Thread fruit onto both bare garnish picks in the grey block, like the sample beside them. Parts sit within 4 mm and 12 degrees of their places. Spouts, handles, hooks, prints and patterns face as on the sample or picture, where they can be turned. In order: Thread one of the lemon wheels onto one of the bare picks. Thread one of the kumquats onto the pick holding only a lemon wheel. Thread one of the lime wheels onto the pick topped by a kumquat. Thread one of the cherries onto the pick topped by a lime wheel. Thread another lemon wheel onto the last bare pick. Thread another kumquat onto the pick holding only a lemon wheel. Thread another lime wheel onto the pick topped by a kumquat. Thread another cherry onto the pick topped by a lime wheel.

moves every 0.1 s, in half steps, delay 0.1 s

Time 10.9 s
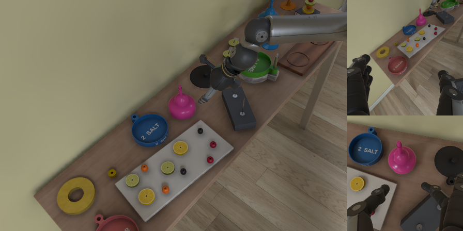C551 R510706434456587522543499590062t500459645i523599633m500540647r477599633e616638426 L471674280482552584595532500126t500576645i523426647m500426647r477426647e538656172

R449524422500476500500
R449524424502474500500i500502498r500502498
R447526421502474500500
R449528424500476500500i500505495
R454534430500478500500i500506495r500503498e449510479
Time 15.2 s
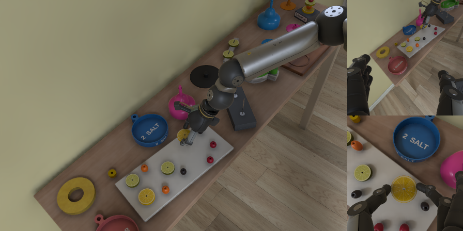C551 R493721407453587510516497599048t500463645i523594636m500529647r477596635e595630421 L472674280482552584595532500126t500576645i523426647m500426647r477426647e538657172

R548446570500522500500
R548444570500522500500
R548446570500522500500
R548448572500522500500
R549456574500522500500
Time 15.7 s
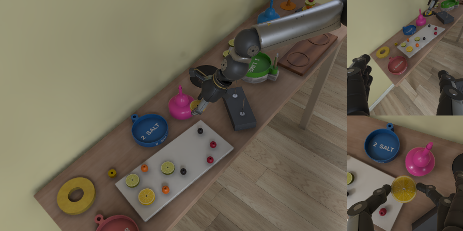C551 R505706427455587520536497593048t500463645i523593637m500529646r477593637e608622426 L472674280482552584595532500126t500576645i523426647m500426647r477426647e538657172

R551466580500520500500
R553482579500518500500
R554490581500516500500
R549496574500514500500
R538498557502512500500
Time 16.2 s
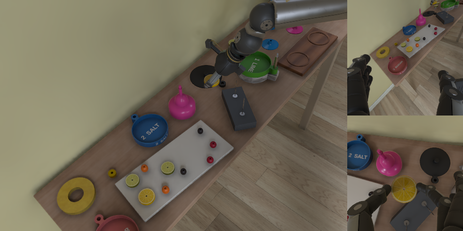C551 R519699449460587527552498585048t500463645i523593637m500529646r477593637e621619428 L472674280482552584595532500126t500576645i523426647m500426647r477426647e538657172

R525500537
R512498516500504500500
R505498503
hold
hold
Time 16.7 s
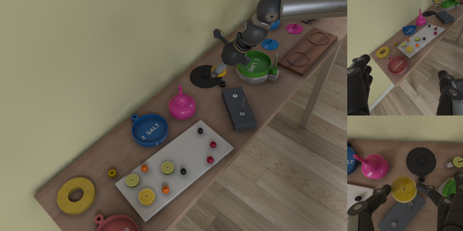C551 R524699458461587530558498582048t500463645i523593637m500529646r477593637e625619428 L472674280482552584595532500126t500576645i523426647m500426647r477426647e538657172

hold
hold
R502498498
R501498496
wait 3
R519502493
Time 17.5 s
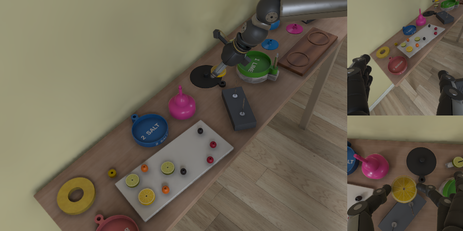C551 R524699458462587530558498582048t500463645i523593637m500529646r477593637e625619428 L472674280482552584595532500126t500576645i523426647m500426647r477426647e538657172

R536506485
R554508480
R561508477
R558508478
R544508484
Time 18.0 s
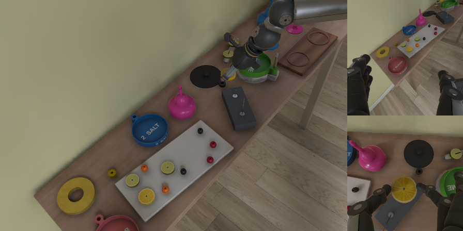C551 R534701454461587530558498582048t500463645i523593637m500529646r477593637e635620428 L472674280482552584595532500126t500576645i523426647m500426647r477426647e538657172

R525512491
R505516495
R500520498
R500524500e492504501
R502538500e490504501
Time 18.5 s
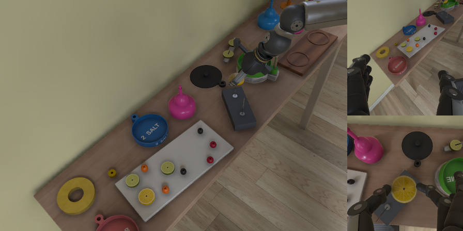C551 R540705452462587530558498582048t500463645i523593637m500529646r477593637e640622427 L472674280482552584595532500126t500576645i523426647m500426647r477426647e538657172

R502554500e490514501
R502564500e488526500
R502566500e488528500
R502556500
R502544498t500502500m500497500
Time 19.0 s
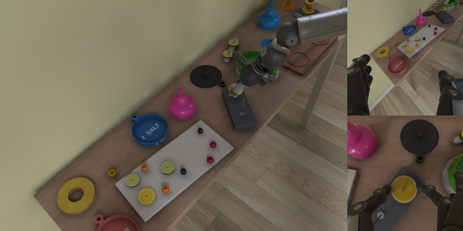C551 R540720452462587530558498582048t500463645i523593637m500529646r477593637e637626428 L472674280482552584595532500126t500576645i523426647m500426647r477426647e538657172

R502524498t500501500m500499500
R502506498t500499500m500501500
hold
Rt500499500m500501500
Rt500498500m500501500
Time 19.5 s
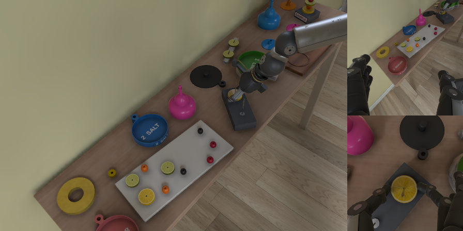C551 R540726452461587530558498582050t500463645i523593637m500531647r477593637e636629427 L472674280482552584595532500126t500576645i523426647m500426647r477426647e538657172

Rt500496500m500503500
Rt500493500i500503498m500508500r500503498
Rt500495500i500506496m500508500r500506495
Rt500498500i500507495r500507494
Ri500506495r500506495
R502494500t500501500i500504496r500505497
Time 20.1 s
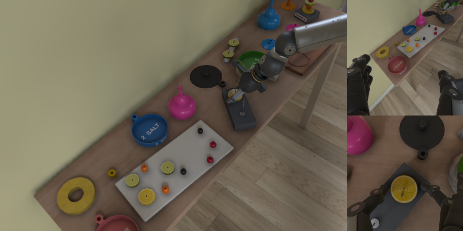C551 R540726452462587530558498582063t500457645i523598633m500539647r477598633e636629427 L472674280482552584595532500126t500576645i523426647m500426647r477426647e538657172

R502488500
R502476500i500502498r500501499
R502460498
R502432498i500501500r500502498
R497410496t500502500m500498500r500502498
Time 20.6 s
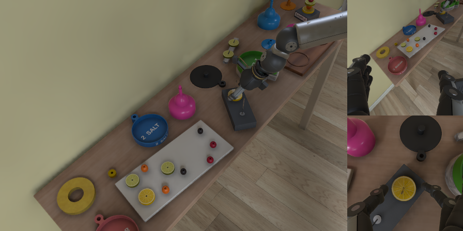C551 R540721452461587530558498582064t500458645i523602629m500539647r477600631e637627427 L472674280482552584595532500126t500576645i523426647m500426647r477426647e538657172

R486410486t500505500m500495500
R470424470500498500500t500508500m500491500
R449460453t500511500m500489500
R431490439500498500500t500512500m500490500r500503497e426492506
R424508432500496500500t500503499i500499501m500495499r500502498
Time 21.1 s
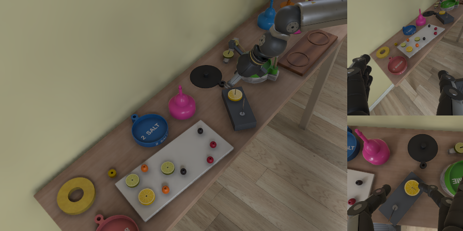C551 R533702446461587530557498582049t500464645i523603629m500532647r477599632e634621428 L472674280482552584595532500126t500576645i523426647m500426647r477426647e538657172

R422512430t500501500i500500499m500499500r500503497
R426516430500498500500t500502500m500498500
R426514431500498502500t500502500i500501499m500498500
R424514430500496502500t500503499i500500499m500496499r500502498
R424514430t500502500i500503497m500499500r500504496
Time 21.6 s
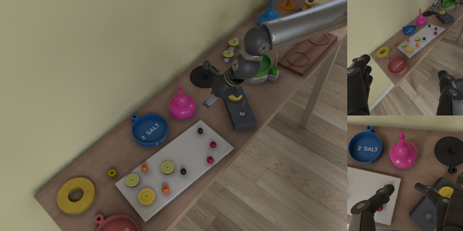C551 R512705427460587529555498583038t500470645i523600632m500526646r477599633e610622427 L472674280482552584595532500126t500576645i523426647m500426647r477426647e538657172

R424514430500498502500t500502500m500497500r500504497
R424514430500498502500t500502500i500502498m500497500r500502498
R424514432498498502500i500504496m500501500r500504496
R424514432500496502500
R426514431500496502500i500504496
